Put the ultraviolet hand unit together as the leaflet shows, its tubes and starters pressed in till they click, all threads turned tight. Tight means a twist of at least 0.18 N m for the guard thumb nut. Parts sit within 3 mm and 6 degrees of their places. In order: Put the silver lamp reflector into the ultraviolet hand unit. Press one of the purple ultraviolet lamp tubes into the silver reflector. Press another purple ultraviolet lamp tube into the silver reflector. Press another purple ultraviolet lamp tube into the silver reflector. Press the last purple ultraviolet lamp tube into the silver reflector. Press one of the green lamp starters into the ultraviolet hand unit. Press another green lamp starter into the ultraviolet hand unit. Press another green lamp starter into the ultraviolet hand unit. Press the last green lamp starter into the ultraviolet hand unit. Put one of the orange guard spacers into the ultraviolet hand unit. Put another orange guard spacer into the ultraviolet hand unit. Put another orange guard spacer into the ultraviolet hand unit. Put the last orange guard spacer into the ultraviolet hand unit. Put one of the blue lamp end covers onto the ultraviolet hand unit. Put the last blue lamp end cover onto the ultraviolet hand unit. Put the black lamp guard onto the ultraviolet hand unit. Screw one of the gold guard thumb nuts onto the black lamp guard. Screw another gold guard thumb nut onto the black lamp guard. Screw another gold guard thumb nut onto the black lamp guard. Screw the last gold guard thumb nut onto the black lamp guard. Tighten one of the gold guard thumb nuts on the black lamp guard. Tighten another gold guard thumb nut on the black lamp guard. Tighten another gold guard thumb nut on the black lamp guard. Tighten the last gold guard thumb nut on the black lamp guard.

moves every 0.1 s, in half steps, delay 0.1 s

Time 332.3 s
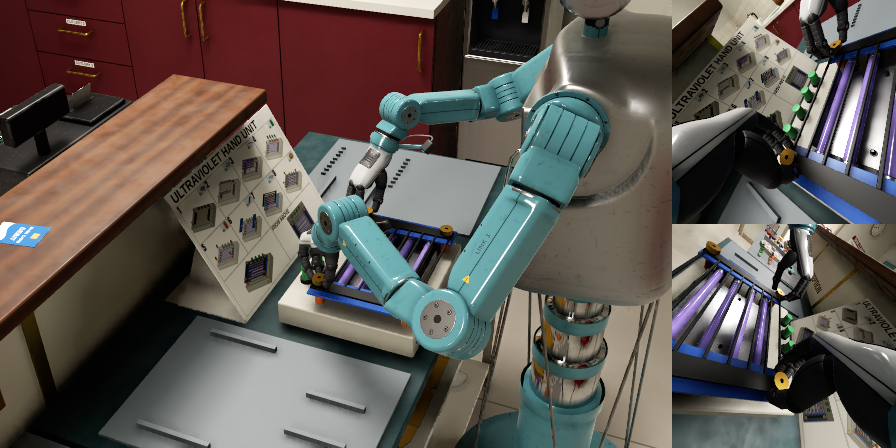C534 R514737614500600502430501429025t515527624i524567625m507568625e595695661 L489737557500600499564499423024t516472624i524434625m507433625e539697475

R498498501496380499500 L498500500500380502500m500502499
R498496500498406500500t500501500i500499500m500498500 L500500500500404500500t499501501m499500500
R499496498500454500500t500509498i499497499m500495498 L502502500498452500500t500492498i499503499m500504499
R500500500500516500500t502522494i498490498m499489496 L502502499498514500500t501478493i499510497m499510496
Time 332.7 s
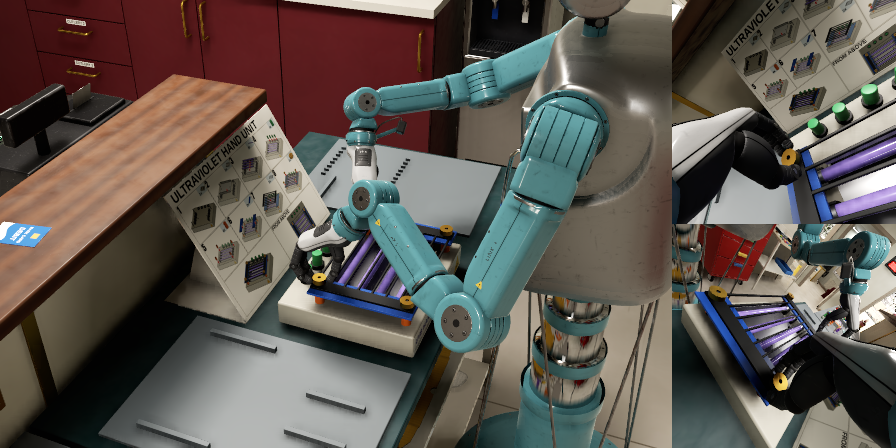C534 R514737614500600500495500400025t515527624i524566625m507567625e580686658 L489736557500600501599500485024t516473624i524434625m506434625e550709491

R502502500500574500500t500498501i500500501m500498501 L500502500498574500500t503467486i498516495m499516493
R502502500500606500500t501504499i500499500m500498499 L500502500498608500500t503471488m499514494
R502502499500614500500t502516495i499494498m500492497 L500500500500616500500t502473489i498514496
R500502500500614502500t503524491i499490496m499488494e564546499 L499500498500616498500t501476491i498512497m500512496
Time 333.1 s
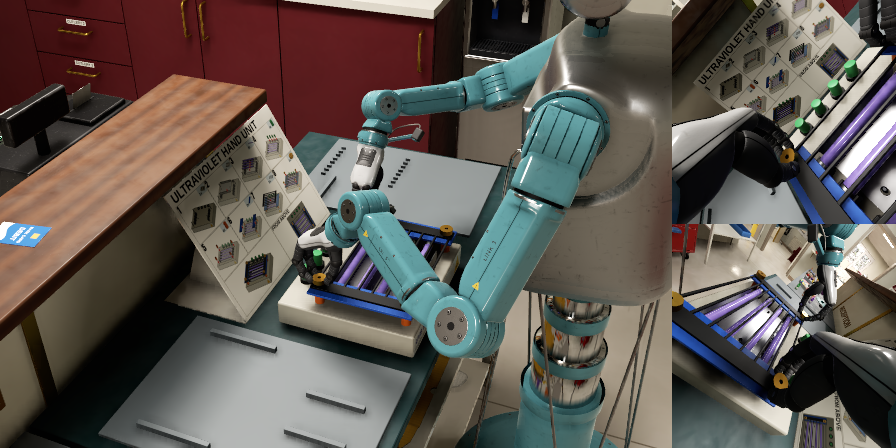C534 R514737614500600501455501411021t515529624i524565625m506566625e588689662 L489737557500600499584500445017t516468623i524436624m505436624e545704482

R500500498500616502500t502521493i499491497m499489496 L499500498500616498500t501479492i498510497m500510496
R500500498500618502500m500488496 L499502498500616498500t501482494i499508497m500508497
R499500498500622502500t502519494 L498502500500618498500t500485496i499507498m501507498
R498500500500624500500t503518494m500489496 L498500500500622500500t500487496i499506498m501506498
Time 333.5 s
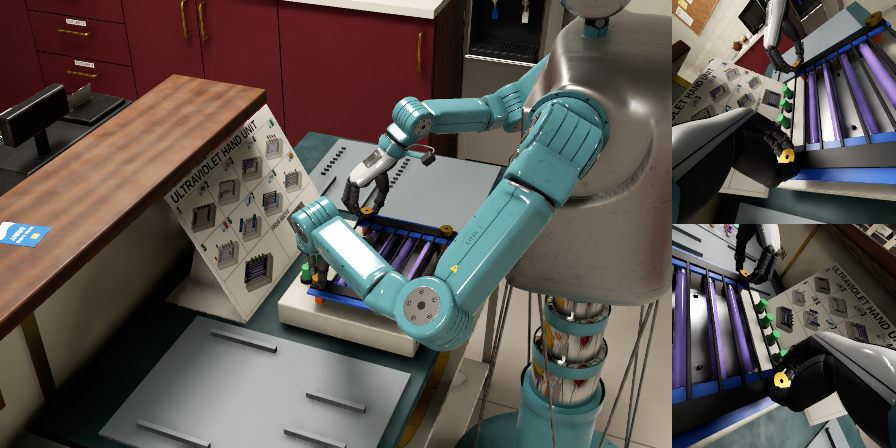C534 R514737614500600500401500483017t515532623i524563624m506565625e598699658 L489737556500600499506499400018t516469623i524436625m505436624e532692475

R500500500502624500500t503516495i498493498m499490496 L500500502500624500500t500488497i499505499
R500500500502610500500t501511497i499496499m500494498 L500500502500608498500t500492498i500504499m500504499
R500498500502564500500t500503500i500499500m500499500 L500500500500562498500t500498500i500501500m500501500
R502498500502506500500t499500500i501500500m501501500 L502500500500506500500t500500499i500499500m499499500
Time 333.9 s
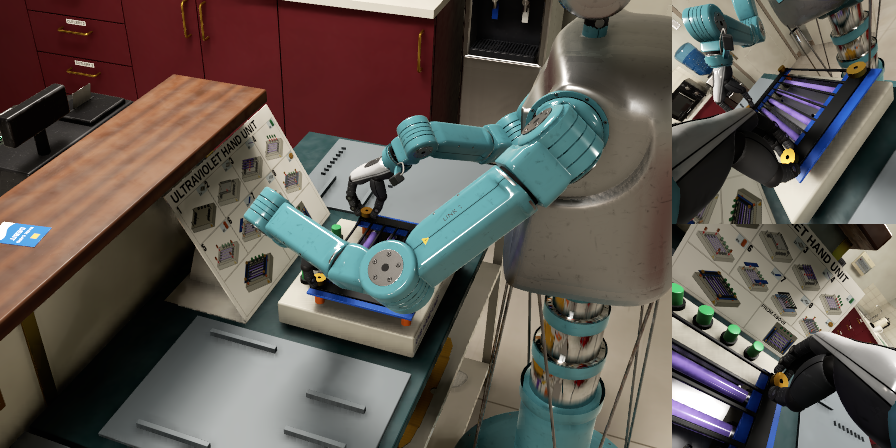C534 R514737614500600499419500559018t515531624i524564625m506565625e596708637 L488736556500600500433500426019t516470624i524436625m506435625e520686490

R502500500502444500500t500499500i500501500m500501500 L502502500500444502500t500501500i500498500m500499500
R501500502500400500500i500501500m500501500e526476597 L502502500500400502500i500498500m500498500
R501500502500382500500 L500500498500382500500
R501498502500380500500 L500498500502380500500i499500500e562526430
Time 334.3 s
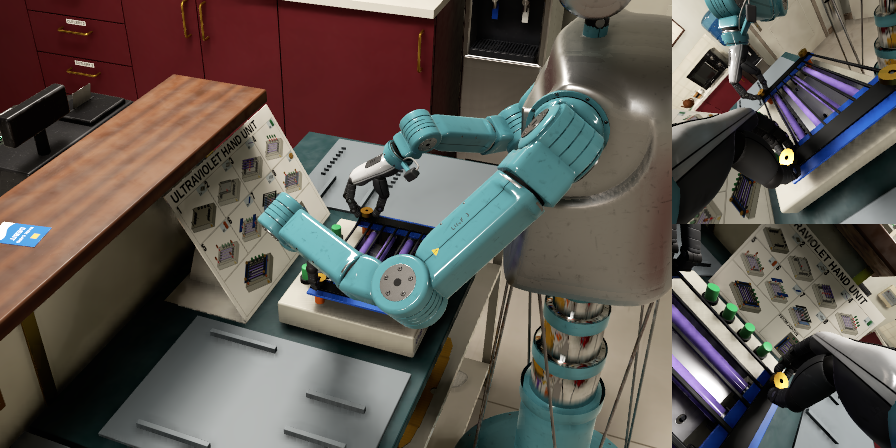C534 R514737614500600500402500518022t515529624i524566625m506567625e598707644 L489737556500600499472499404023t515472624i524434625m506433625e524688484

R500500500498382500500t499500499i500500499 L501498502501382502500i500501500e572546464
R500500500498382500500 L502498500501382502500e575558495
R500498502498384500500 L500498500502384500500
R497498503498386500500i500499500e440454509 L498500500502386500500i500501500
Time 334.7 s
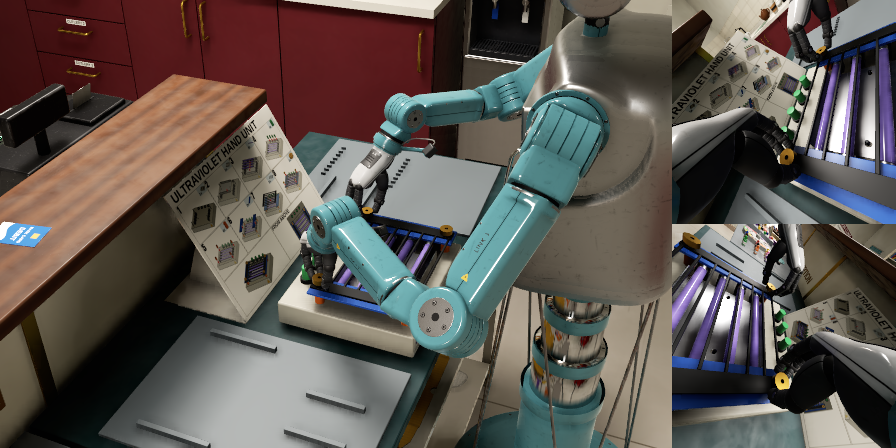C534 R514737614500600501422501438023t515529623i524566624m506567625e596695662 L489737556500600499553499415023t515471624i524434625m506432625e538696476

R496498501498384500500m500499499 L498500500500384502500m500501499
R498500500498386500500 L500500500500384502500
R498498500498420500500 L500498500500418502500
R499498498498464500500 L500500500500464500500i499502499
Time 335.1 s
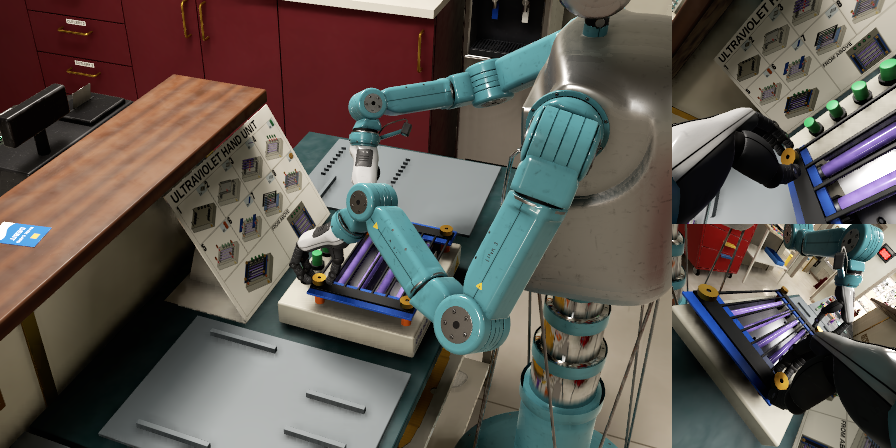C534 R514737614500600500489500401022t514528623i524565624m506567625e582686660 L489737557500600501598500479023t515471624i524434625m506433624e549709489

L500500500498492500500m500501500
Rt500501500
Lt501500499i500502499
Rt501497501i499499501m500497501 Lt500501500i500498500m500502501
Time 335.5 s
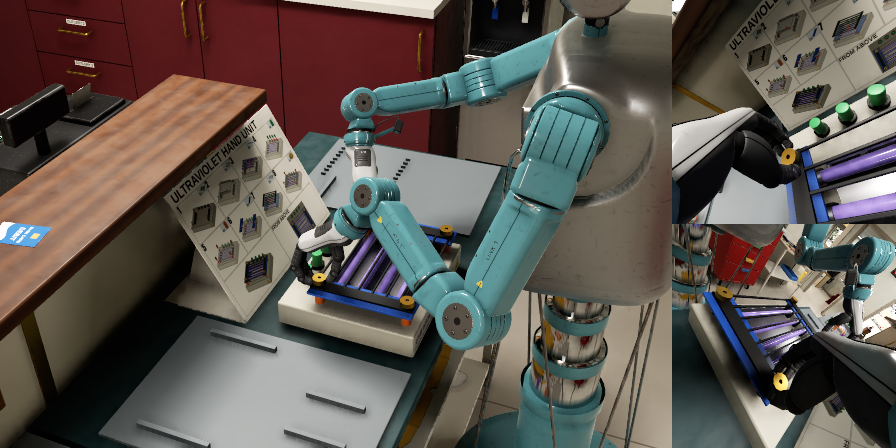C534 R514737614500600500497500400023t514528623i524565624m506567624e578684657 L489737557500600500599500487023t515472624i523434625m506434624e550710494

R500500500502502500500t502508499i499498500m500496499 L500500500500502500500t500492498i500501500m500502500
R500500500502522500500t503524492i498490497m500490496 L500500500500522500500t501483496i499506499m500506498
R502502500500566500500t504536485i497483494m499484493 L500502500500566500500t501484496
R502502499500602500500t504531487i498485495m499486494 L500500500500604500500t502484495i499507498m500506497
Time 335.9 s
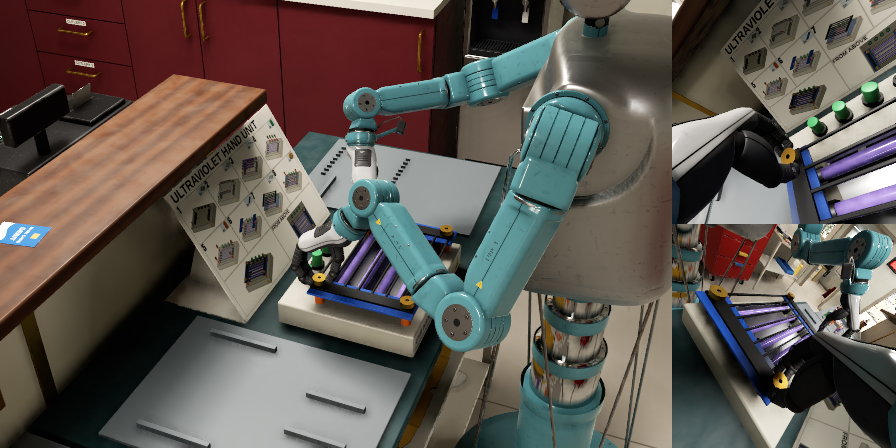C534 R514737614500600501486501401018t515531623i524564624m506563624e580685658 L489737557500600499597500476019t515469624i523434625m506436624e550710493

R503500497500616500500t504527489m499487495e583552515 L500500500500618500500t502483495i499508498
R500500498500618502500t505523492i498488496m500489496 L500500500502618499500t502481493i499509497m500507497
R500500498500618502500t505520493i498490497m500491497e557560466 L500500500502616499500t502479493i499511497m500509497
R500500498500618502500t504516495i499493498m500494498 L500500500500616498500t502478492e438452502
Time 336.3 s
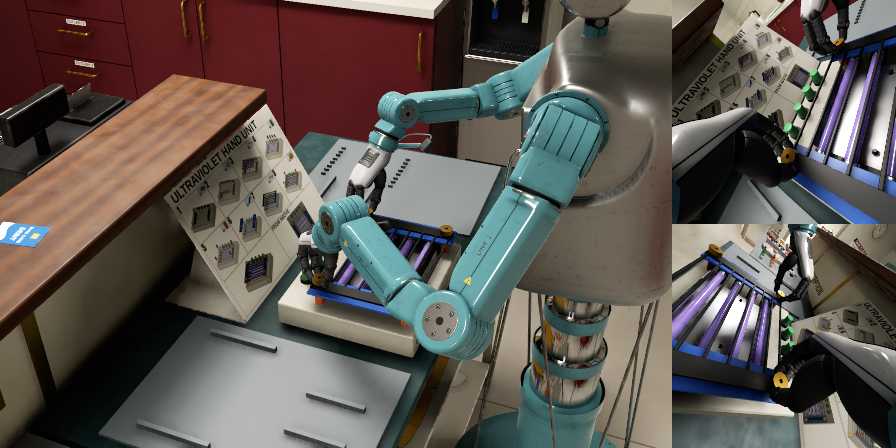C534 R514737614501600501418501443017t514531623i523564624m506563624e594694662 L489737556500600499548499412018t516468623i523435625m506436624e540698476

R500500498500620502500t503514496i499494498m500495498 L500500500500620498500
R500500498500622502500t503511497i499495499m500496498 L501500502500622498500t502480493
R500500498500624500500t503510497e479534398 L501500502500624498500t502482494i499510497m499508497
R500500498502614500500t502507498i500496499m500497499 L503500503502612499500t501487496i499507498m500505498
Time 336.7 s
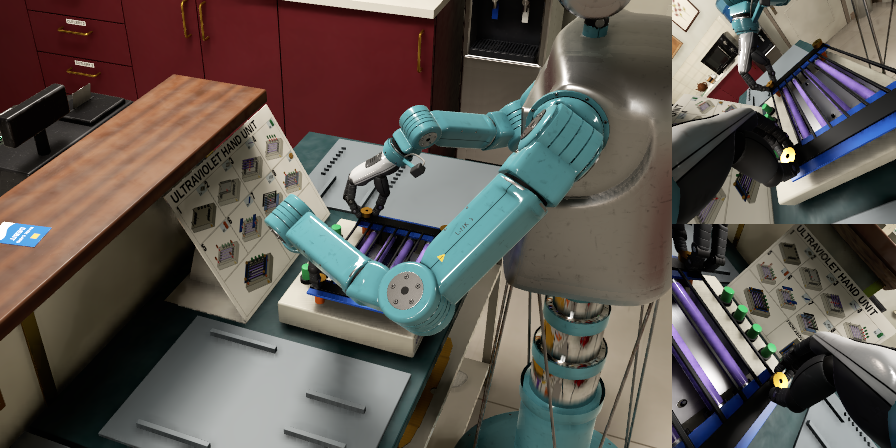C534 R514737614500600499403500525019t514531623i523565625m506564624e599706647 L488737556500600499465499406018t515468624i524435625m506436624e526690481

R500500498502570500500t500502500i500498500m500499500 L504500501502568499500t500496499i500502500m500501500
R500500500502514500500t499500500i500501500m500501500 L504500501500514500500t500500499i500499500m500499500
R502500500502448499500t500499500m500501500 L504500499498450501500t500501500i500498500m500498500
R502500500500402498500t501499500i500502500m500501500e524478596 L504500499498402501500
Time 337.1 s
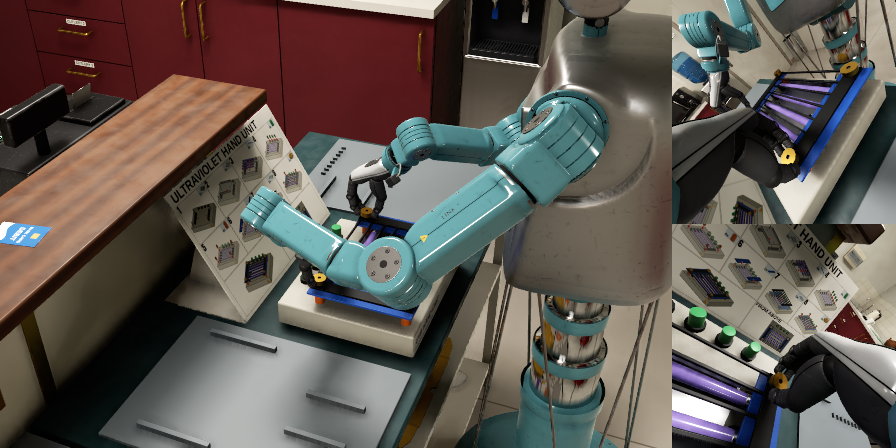C534 R514737614500600500417500556021t513529624i524565625m506565625e595708635 L488737557500600500436500424021t515471624i524434625m506435625e519686492

R502498500500382500500m500501500 L502500499500382500500
R502498500500380500500 L502498500502378500500i500501500e562526428
R500500500498382500500i500499500 L502498500502380500500i500502500e571544459
R500500502499382498500 L501498502501382502500e578560492
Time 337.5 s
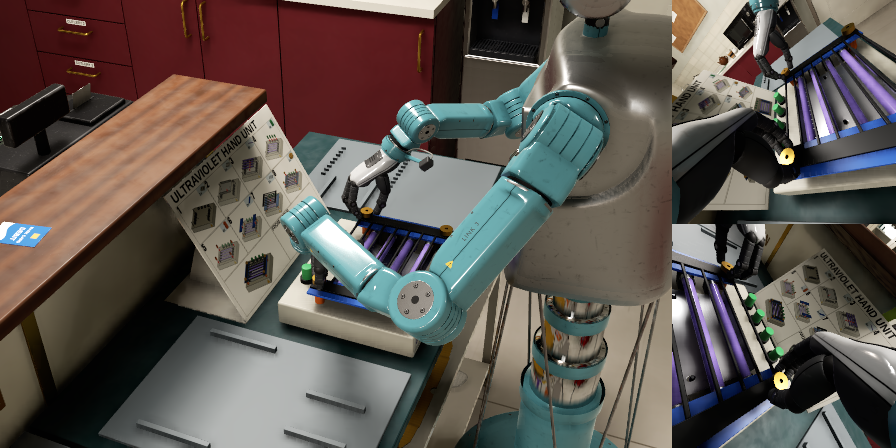C534 R514737614500600501403500477023t514528624i524567625m506567625e599702655 L489737556501600498512498401023t515471624i524433625m506433625e530691477

R500498502498384500500 L500498502501382502500t501498499
R497498503498386500500e444454509 L498498500501382502500t501499500
R498500501498386500500 L498498500501382504500m500502499
R498500500498384500500t501499501m501500500 L498498500501382504500t500502500i500499500m500500501
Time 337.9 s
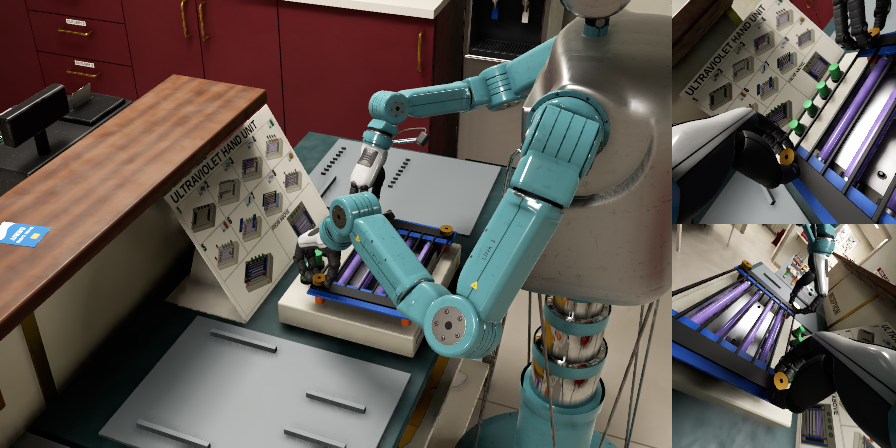C534 R514737614500600501451501413023t514528624i524566625m506567625e591690664 L489737557501600499581499441022t515471624i524434625m506433625e544703480

R498500500498416500500t501500500i500499500 L500496500501414502500t501493498i499503499m500503499
Rt502512497i499494498m500494498 L500498498500462502500t502481494i499508498m500508497
R500500498502528500500t502524492i498488496m499489496 L500500498500526502500t503472489i498514496m499514494
R502500499502582500500t502523492 L500498498500582502500t503473489
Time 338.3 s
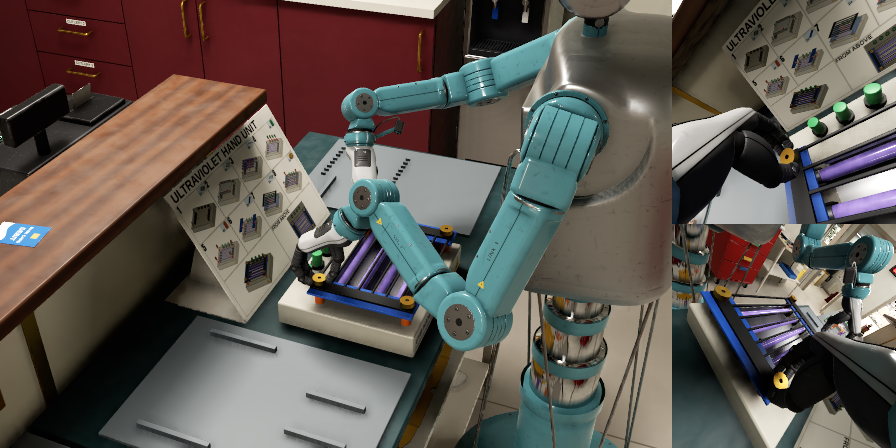C534 R514737614500600500493500400020t515530624i523564625m506565624e579685658 L489737557501600500599499483019t516468623i524435625m507434624e551711494

R502500499500612500500e583542532 L499498498500612500500t502474490
R500500498498618501500t503522492i499489497m500490496e579554506 L499498498500618500500t501476491m500512496
R500500498500618502500 L498498500502620500500t501478492i498511497m500511497
R500500498500620502500t503520494i499491498m500491497e547560456 L498500500502622499500t501480493i498510497m500509497e435442480
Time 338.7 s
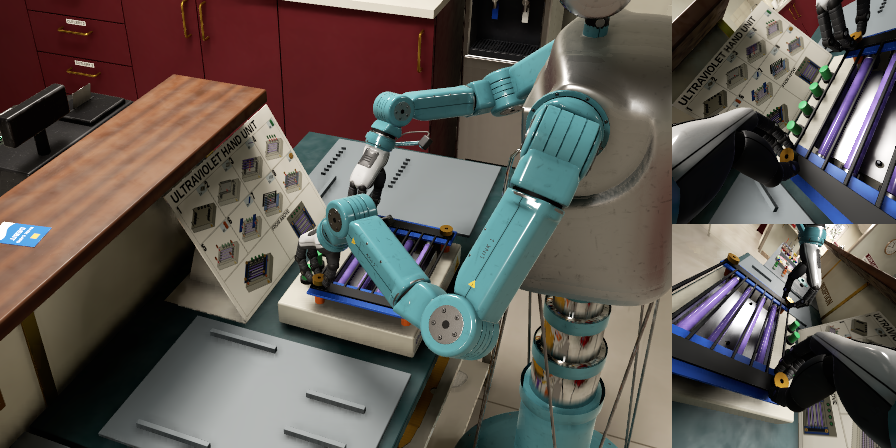C534 R514737614501600500426501433017t515531623i523563625m506565624e593692663 L489737556500600499559499419017t516467623i524436625m505435624e542701478

R499500498500622502500t503518494m500492497 L498500500500622498500t500483494i499509498m500508497
R500500500500624500500t503516495i499493498 L498500500500622500500t500486495i499507498m501507497
R500500500502626500500t503513496i499494498m500494498e486544402 L498500501502622499500t499488496i499506498m501506498
R500500500502624500500t502510497i499495498m500495498 L500500502502622499500t499490497i499505498m501505498
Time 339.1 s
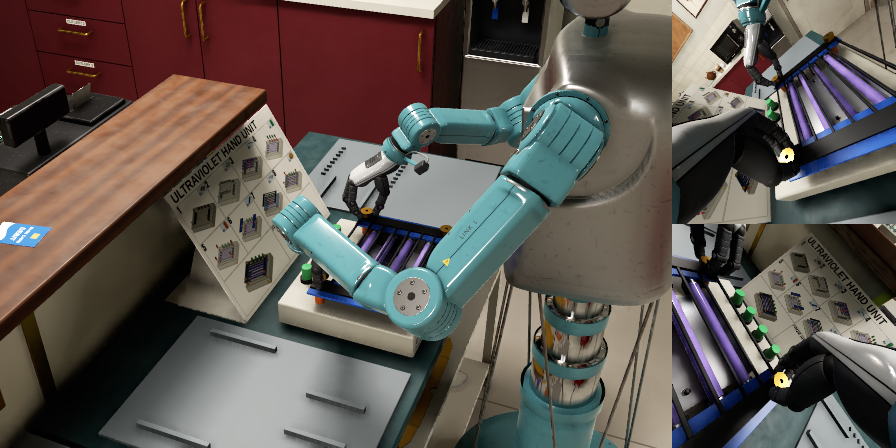C534 R514737614500600499401501514018t515531624i524563625m506565624e600704650 L489737556500600499476499403018t516468623i524436625m506434625e529691480

R500498500502592500500t501505498i499497499m500498499 L500498502502592500500t500495498i500503499m500503499
R500498500502544500500t499500500i500500501m499500500 L500498502500544500500t500499500i500500501m499500500
R502498500502480500500i500501500m500501500e503494523 L502498500498480501500t501500500i500499500m499499500
R502498500500422498500t500499500i500502500m500502500 L502498500498422501500t500501500i500498500m499498500
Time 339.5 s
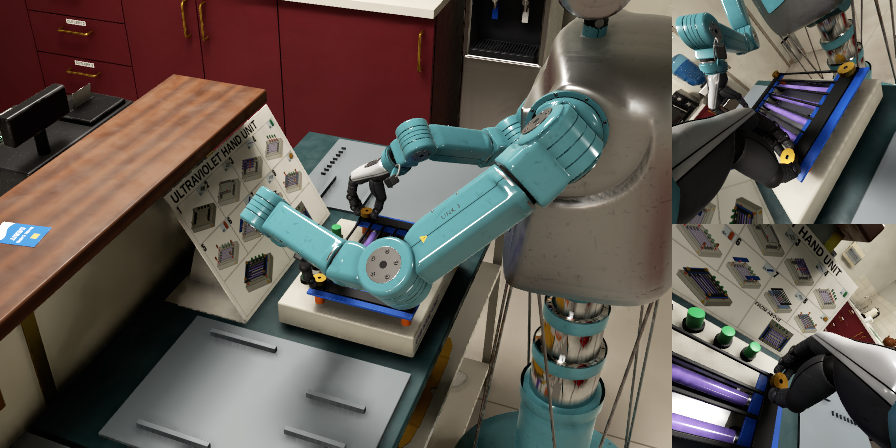C534 R514737614499600500420500560021t514529624i524564626m506566625e595709634 L488737556500600500432500427021t516470624i524435625m506434625e519686493

R501498502500388498500 L502498500500388500500
R501500502500376500500 L502498500502376500500m500499500e566528421
R502500500500376500500m500499500 L502500500502378500500m500501500
R501500502498378500500 L502500500502380500500
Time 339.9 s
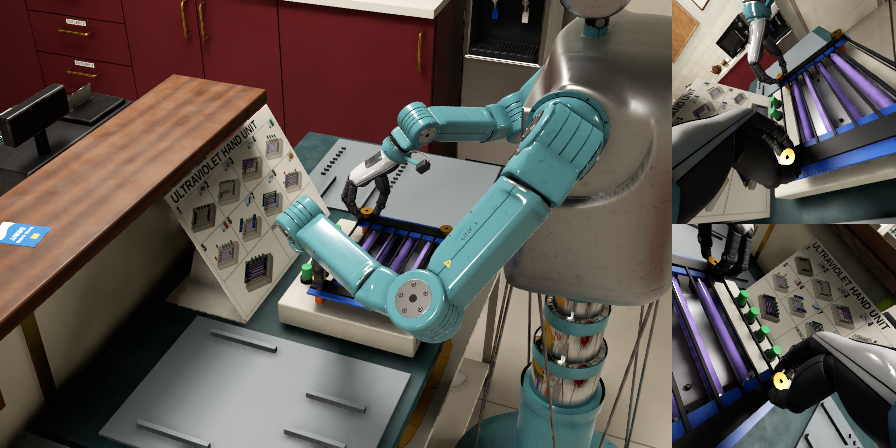C534 R514737614500600501401500486023t515528624i524566625m506567625e599703652 L489737556500600499504499400023t516471624i524434625m505432625e529691479

R500500502498382500500t500499500i500501500 L500500500502382500500e562548500
R497498503498386500500 L500500502501384502500
R498498501498386500500 L500500502500386502500
R498500500498384500500t500499500 L500500500500384500500
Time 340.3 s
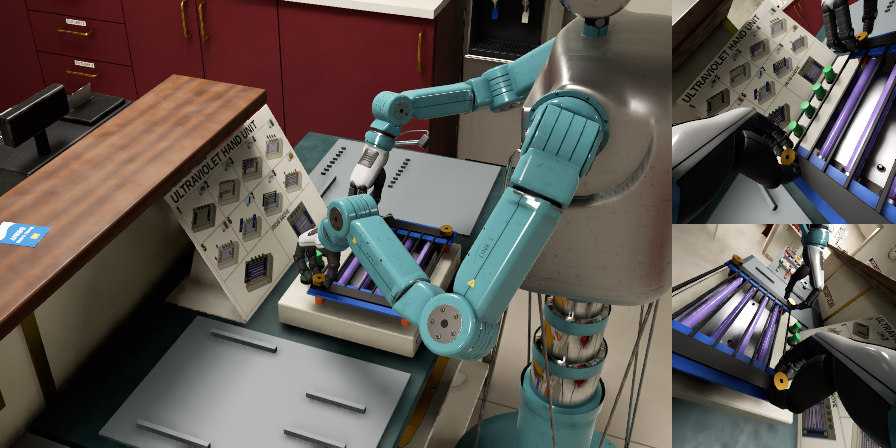C534 R514737614500600501444501417024t515528624i524567625m506567625e592691664 L489737557500600500576500435023t516471624i524433625m505433625e542700478

R498500500498400500500t501502501i500497500m500497501 L500502500500398500500t499499501i500503501m501499501
R500498498498444500500t501509498i499495499m500496499 L500502500500442500500t500492498i499504499m501504499
R500498500500500500500t503522493i498489497m500490496 L502502500498500500500t501479493i498510497m501510496
R502502500502562500500t503528489i498487496m500487494 L500502500498562500500t503472489i498513495m500513494
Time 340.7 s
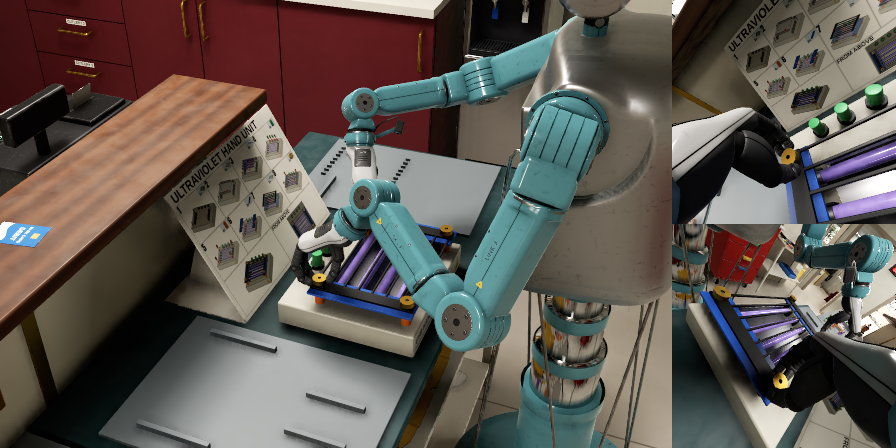C534 R514737614500600500495500400020t515530624i524564625m506565625e579684658 L489737557500600501599500485020t516470624i524435625m506434625e550710493

R502500499502604500500t503523491i499489496m500489495 L500502500498604500500t502477491i498511496m500510495
R503500497500616502500t502521493e583554515 L500500498500620500500t502478492m499511496
R500500498498618501500t503518494i498490497m499491497 L500500498500620500500t501480493i499510497m499510497
R500500498498618501500t503516495i498493498e555562466 L499500498500618498500t501481493i499509497m500509497
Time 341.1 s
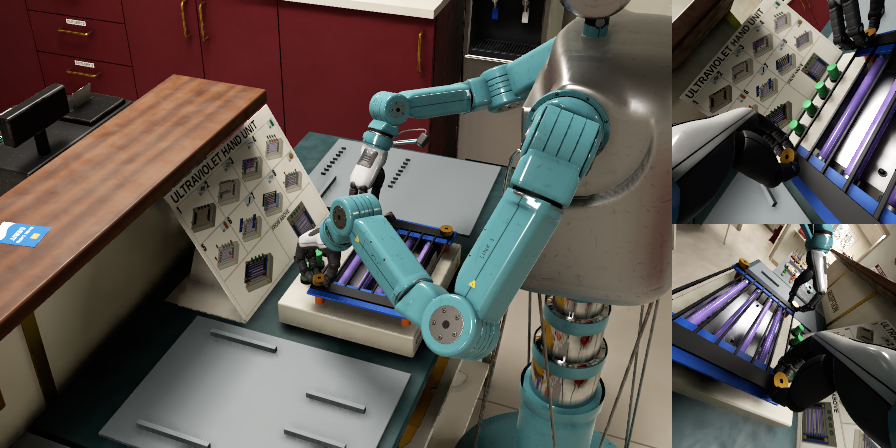C534 R514737614501600501432501427017t514531623i524563624m507564624e591691663 L489737556500600499565500424018t516468623i523436624m506435624e543701478

R500500498500618502500t504514496i498494499m500493498 L498500500500618498500t501482494i499509498
R500500498502620500500t503513497 L498500500500618498500t501484495i499508498m500508497
R500500500502624500500t503511497i499494499 L498500500500620498500t501485495i499507498
R500500500500624500500t502510497m500494498e479536398 L500500502500624498500t500486496m500507498
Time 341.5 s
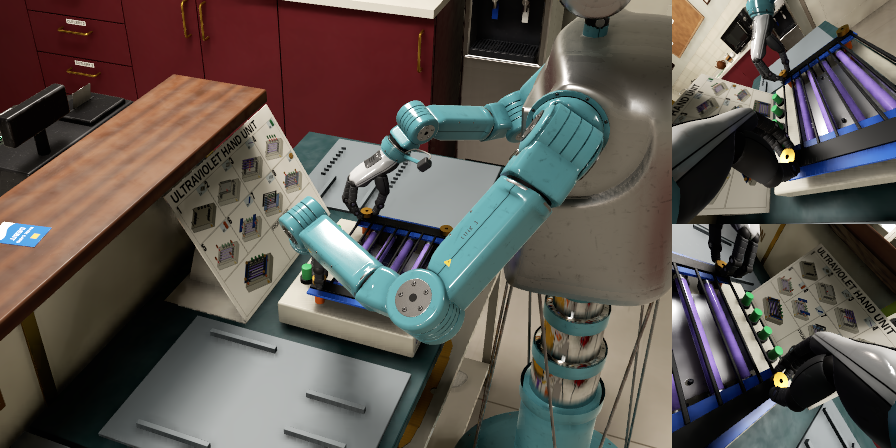C534 R514737614501600500400501503018t514531624i524564625m506565625e599703653 L489737556500600499487499401018t516469623i524436625m506435625e529690477

R500500498501614502500t502507498i499496499m500496499 L500500502502612500500t500490498i499505499m500505499
R500500498502570500500t500502500i500499500m500499500 L501500502502568500500t500497500i500501500m500501500
R502500499502514500500t499500500i500501500m500501500 L502500500500512500500t500500499i500499500m500499500
R502498500502448500500t500499500i500502500m500501500e514490553 L502500500498450500500t500500499i500498500m500498500
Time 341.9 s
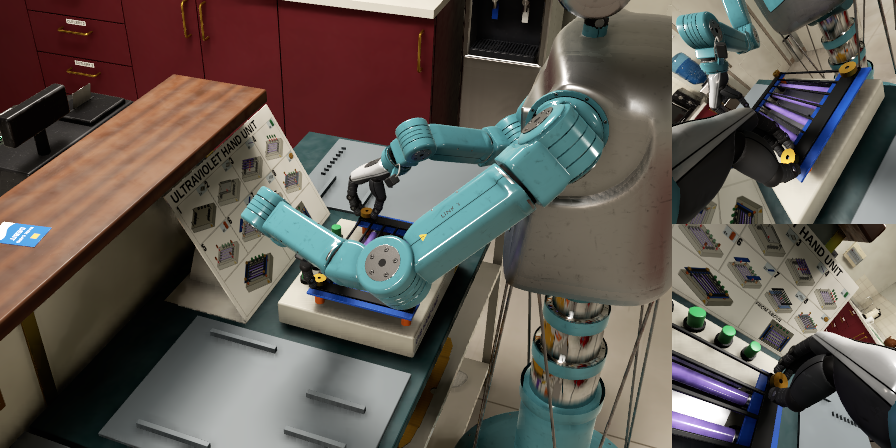C534 R514737614500600500421500561020t514530624i524565626m506566626e595708635 L488737556500600500431500427020t516470624i524436625m506435625e519685492

R502498500500402500500t500499500i500502500m500502500 L502500500498402501500t500500499i500498500e549526423
R502498500500382498500t500498500 L502498499500382502500
R500498502500380500500 L500498498502380500500
R500498502498382500500 L500498500504382501500t501499500e569542459
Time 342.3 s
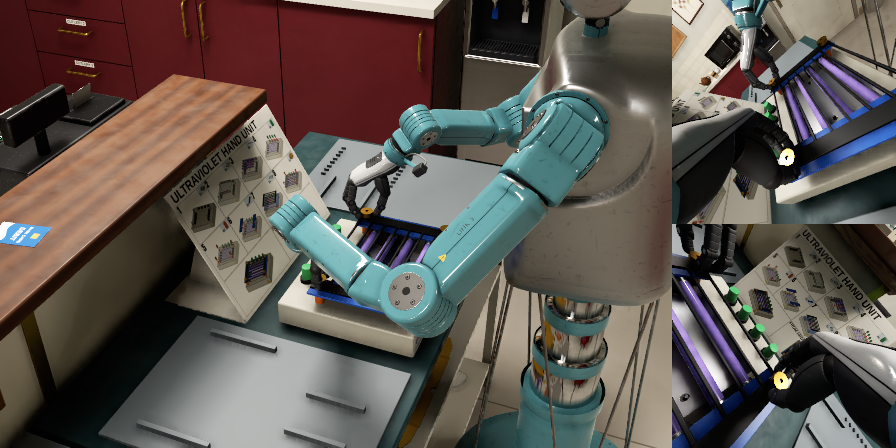C534 R514737614501600501400501498024t514528624i524567626m506568626e599704650 L489737556500600498492498400023t515471623i524434625m506433625e527689480

R500500502498382500500 L501498502501384502500m500500499e574558493
R499498504498384500500 L501500502502384500500
R497498503498386500500 L498500500502384500500
R496500501498386500500 L498502500500384502500i500501500
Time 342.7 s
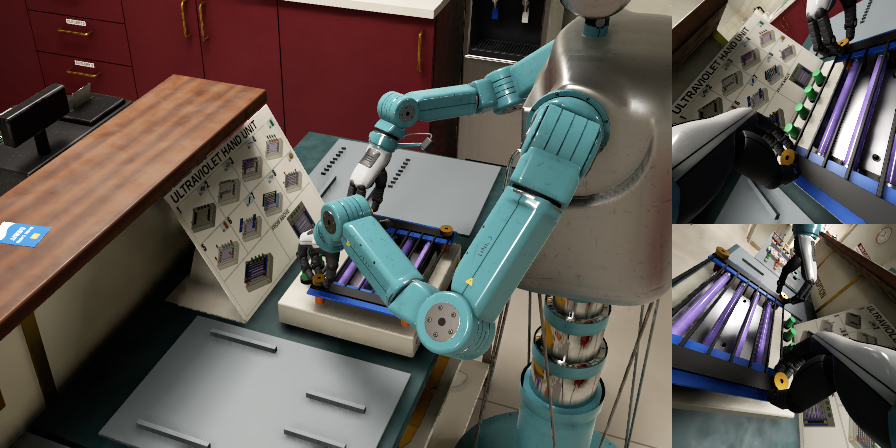C534 R514737614500600501434501425025t514527624i524567626m506568626e594692664 L489737557501600500568500426023t516471624i524434625m506433624e540699477

R496502499498384500500 L500502500498384501500
R499498498498414500500t501499500 L502500500500414502500
R500498498498460501500 L502500500500460500500m500501501
L500500500498490500500
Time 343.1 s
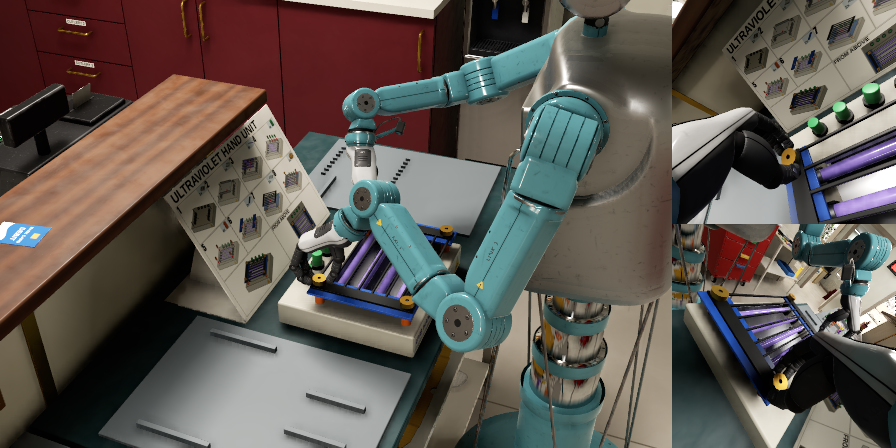C534 R514737614500600500496500400025t514527624i524567626m506568626e579684658 L489737557500600501599500486023t516471624i524434625m506433624e550710492

R500500500 Lm500501500
hold
hold
Ri500498500m500498500 L500502500500502500500t499502501m500500501
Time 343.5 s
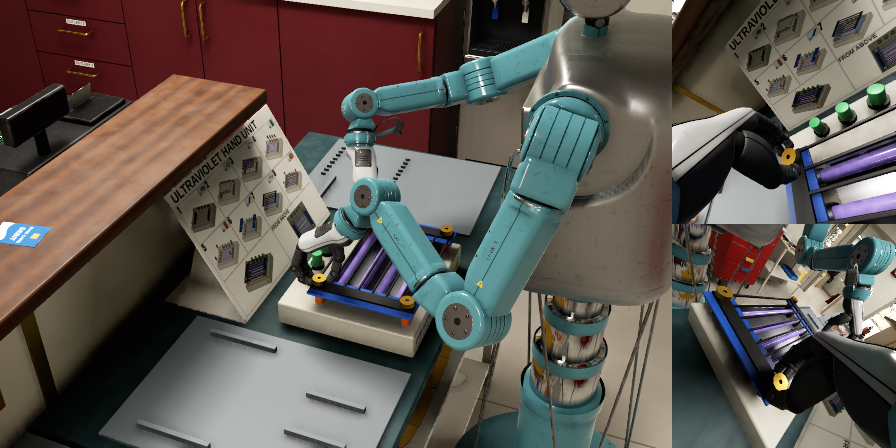C534 R514737614500600500497500400026t515527624i524567626m506568626e578684658 L489737557500600500599500487023t516471624i524434625m506434625e550710494

R500500500500510500500t500501500m500499500 L500502500500510500500t500497500i499502500m500501500
R500502500502552499500t501508498i499495498m500495498 L500502500500552500500t501485496i498508498m500507498
R502502500502594499500t500501501i500498500m500497500 L500500500500596500500t502473490i498513496m500512495
R502500499500614500500t501503499i499497499m500498499e585552522 L500500498500616500500i498513495
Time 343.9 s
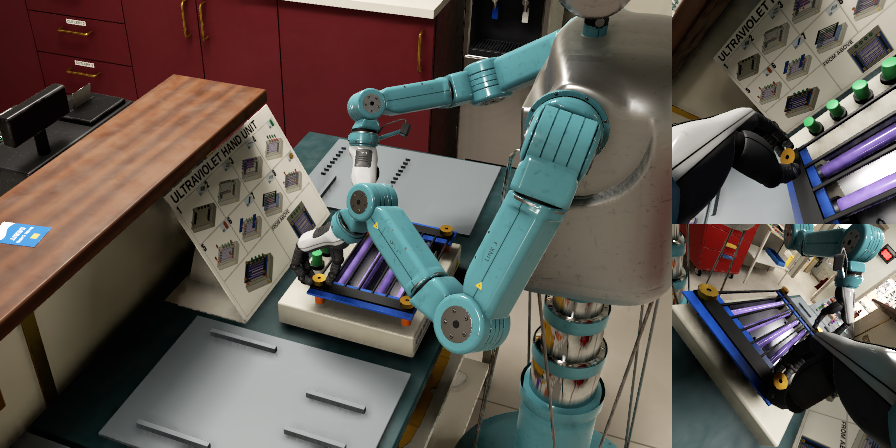C534 R514737614501600501473501404021t515529624i524564625m506565625e581685660 L489737557500600499593500463019t516470624i523435625m506436624e549709490

R500500498498618501500t501512497i499493499m500494498e577562496 L500500498500618498500t502478492i499513496
R500500500498618501500t502521493i498489497m499489496 L500498500500618498500t501481494m500509497
R500500500500618502500t502518494i499491497m499490496 L500498500500616498500t501483494i499511497m500508497e438446492
R500500500501620502500t502517495m499490496 L500500500502618499500t501484495i498509498m500507498
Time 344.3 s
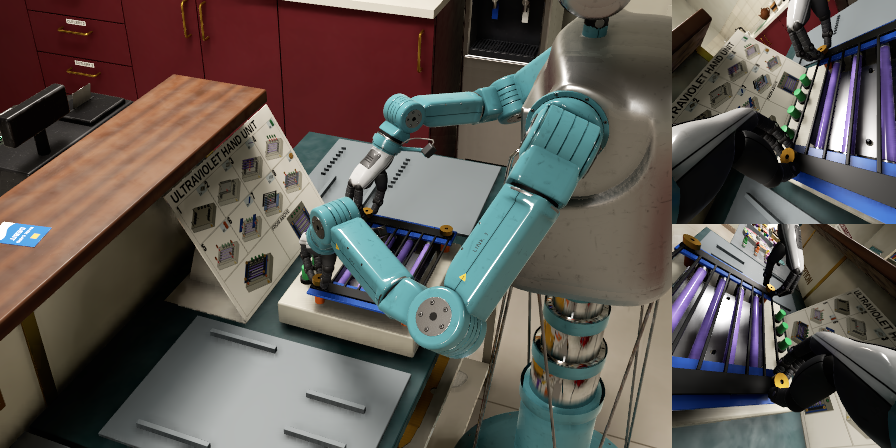C534 R514737614501600500411501455018t515531624i524562625m506565625e596696661 L489737556500600499535499406018t515469624i524436625m506436624e537696475

R500500502502622500500t502514496i499492498m500491497 L500500500502622499500t501486496i498508498m499506498
R500500502500624500500t501512496i499493498 L500500500500624500500t501488497
R500500502500620500500t501510498i499494499m500493498e467526396 L500498500500620500500t501490497i499507498m500505498
R502498500502584500500t500504499i499498499m500497499 L500498500500582500500t500496499i500503500m501502500
